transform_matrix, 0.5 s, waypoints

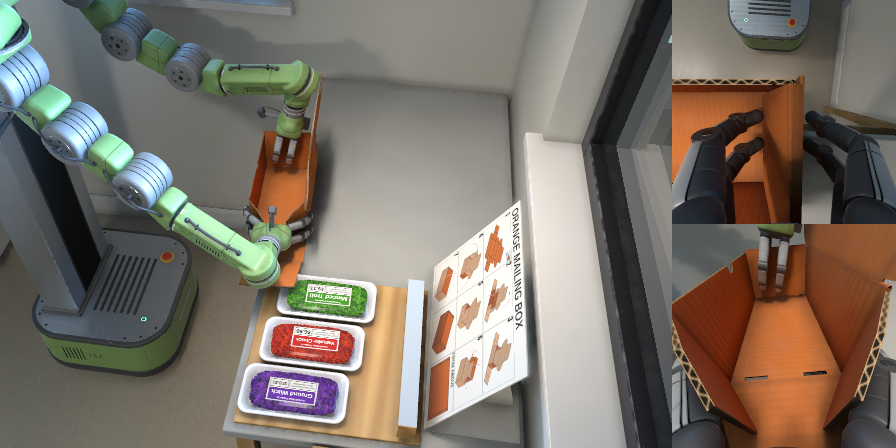R 611 -135 813, -1 92 -39, 100 1 -1, 126, tips 18 -84 141, 18 76 143, -18 80 142, -18 -77 144. L 579 100 819, -20 0 -98, -3 100 0, 46, tips 19 31 147, 18 -31 147, -18 -31 147, -18 30 147. Base. Camera 888 -1263 2104, -8 66 -75, 99 13 1
right matrix: 0.005 1.000 -0.013 0.611 0.393 0.010 0.919 -0.135 0.919 -0.009 -0.393 0.813; gripper: 0.126; thumb: 0.018 -0.084 0.141; index: 0.018 0.076 0.143; middle: -0.018 0.080 0.142; ring: -0.018 -0.077 0.144
left matrix: -0.979 -0.028 -0.204 0.579 -0.028 1.000 -0.003 0.100 0.204 0.002 -0.979 0.819; gripper: 0.046; thumb: 0.019 0.031 0.147; index: 0.018 -0.031 0.147; middle: -0.018 -0.031 0.147; ring: -0.018 0.030 0.147
base: 0.000 0.000 0.000

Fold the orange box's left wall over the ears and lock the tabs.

right matrix: -0.001 1.000 -0.012 0.611 0.393 0.011 0.919 -0.135 0.920 -0.003 -0.393 0.813; thumb: 0.018 -0.080 0.143; index: 0.018 0.064 0.147; middle: -0.018 0.075 0.145; ring: -0.018 -0.063 0.148
left matrix: -0.979 -0.028 -0.203 0.579 -0.028 1.000 -0.003 0.101 0.203 0.002 -0.979 0.819; gripper: 0.043; thumb: 0.019 0.029 0.147; index: 0.018 -0.028 0.147; middle: -0.018 -0.030 0.147; ring: -0.018 0.028 0.147
